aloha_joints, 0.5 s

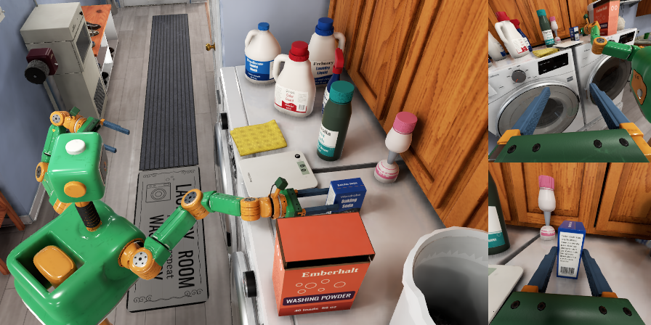R joints 105 -2 67 85 140 55 -56, 479 -522 1439, 76 -65 -8, -65 -76 0, 49. L joints 37 75 15 93 -38 89 -42, 327 212 1379, 33 -92 -21, -94 -32 -10, 80. Torso joints 944. Camera -193 -738 2240, 56 43 -70, 60 -80 -1
[0.652, 1.301, 0.255, 1.615, -0.667, 1.556, -0.726, 1.00, 1.841, -0.040, 1.165, 1.481, 2.452, 0.960, -0.973, 0.61, 0.944]

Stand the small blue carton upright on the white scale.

[0.653, 1.301, 0.253, 1.615, -0.667, 1.555, -0.726, 1.00, 1.839, -0.045, 1.163, 1.504, 2.468, 0.980, -0.992, 0.56, 0.944]
